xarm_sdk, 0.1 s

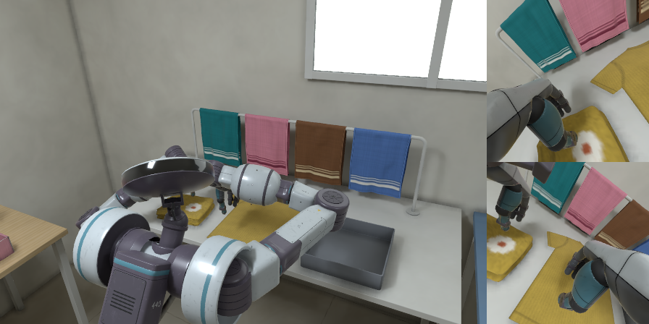R 643 100 936, 1 0 -100, 100 -1 1, 45, tips 22 26 153, 30 91 154, 6 91 155. L 747 339 911, 0 0 -100, -97 -25 0, 45, tips 22 -25 153, 30 -91 154, 6 -91 154. Base. Camera -527 -597 1816, 79 42 -44, 44 -90 -4
right.set_servo_cartesian([643.0, 100.4, 936.2, 179.6, 0.0, 89.3])
right.set_gripper_position(321)
right.move_thumb(21.6, 25.5, 153.2)
right.move_index(29.6, 90.7, 154.4)
right.move_middle(6.0, 91.1, 154.9)
left.set_servo_cartesian([746.7, 339.0, 910.9, 179.8, 0.2, -75.4])
left.set_gripper_position(324)
left.move_thumb(21.6, -25.0, 153.0)
left.move_index(29.6, -90.7, 154.4)
left.move_middle(6.0, -90.9, 154.4)
base.move(0.0, 0.0, 0.0)

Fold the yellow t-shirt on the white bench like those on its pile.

right.set_servo_cartesian([634.5, 112.9, 920.2, 179.6, -0.1, 88.9])
right.set_gripper_position(324)
right.move_thumb(21.7, 25.0, 153.1)
right.move_index(29.6, 90.8, 154.3)
right.move_middle(5.9, 91.2, 154.5)
left.set_servo_cartesian([778.7, 316.6, 902.2, 180.0, 0.2, -72.9])
left.move_thumb(21.8, -24.7, 153.0)
left.move_index(29.6, -90.9, 154.3)
left.move_middle(5.9, -91.3, 154.5)
base.move(0.1, 0.1, 0.0)
